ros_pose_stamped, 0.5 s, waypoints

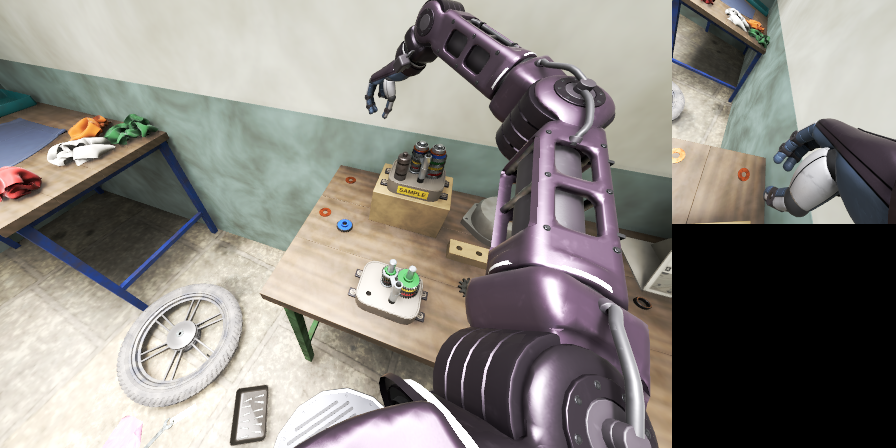R 593 -418 302, 0 0 -100, 98 20 0, 25, tips 12 21 104, 20 58 105, 5 59 105, -8 34 55, -18 33 50. Base. Head -29 49. Camera 120 -41 561, 58 -31 -75, -48 -88 0
pose: {position: {x: 0.5930, y: -0.4176, z: 0.3018}, orientation: {x: 0.633, y: 0.774, z: 0.000, w: 0.000}}
gripper: {position: 0.0249}
thumb: {thumb_x: 0.0125, thumb_y: 0.0207, thumb_z: 0.1040}
index: {index_x: 0.0202, index_y: 0.0578, index_z: 0.1050}
middle: {middle_x: 0.0048, middle_y: 0.0586, middle_z: 0.1046}
ring: {ring_x: -0.0085, ring_y: 0.0335, ring_z: 0.0555}
little: {little_x: -0.0181, little_y: 0.0329, little_z: 0.0499}
base: {forward: 0.0000, left: 0.0000, turn_left: 0.000}
head: {pan: -0.498, tilt: 0.849}

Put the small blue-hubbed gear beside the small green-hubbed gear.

pose: {position: {x: 0.5944, y: -0.4172, z: 0.3015}, orientation: {x: 0.634, y: 0.773, z: -0.001, w: 0.000}}
gripper: {position: 0.0248}
thumb: {thumb_x: 0.0124, thumb_y: 0.0208, thumb_z: 0.1040}
middle: {middle_x: 0.0048, middle_y: 0.0594, middle_z: 0.1046}
ring: {ring_x: -0.0085, ring_y: 0.0334, ring_z: 0.0556}
little: {little_x: -0.0179, little_y: 0.0332, little_z: 0.0493}
base: {forward: -0.0220, left: -0.0125, turn_left: -0.026}
